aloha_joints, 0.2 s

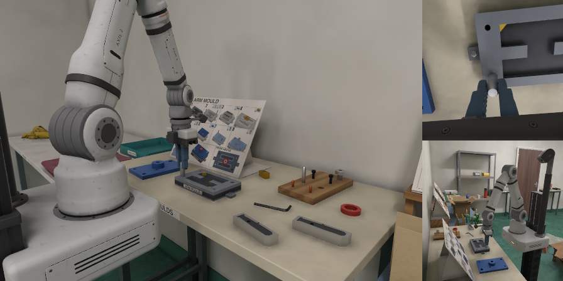R joints -16 18 136 0 26 21, 403 101 71, 0 0 -100, -8 -100 0, 15. Torso joints 522. Camera -190 -587 344, 71 67 -21, 68 -73 -2
[-0.287, 0.318, 2.367, -0.002, 0.458, 0.370, 0.13, 0.522]

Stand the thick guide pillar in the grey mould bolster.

[-0.287, 0.329, 2.369, -0.002, 0.445, 0.370, 0.05, 0.522]
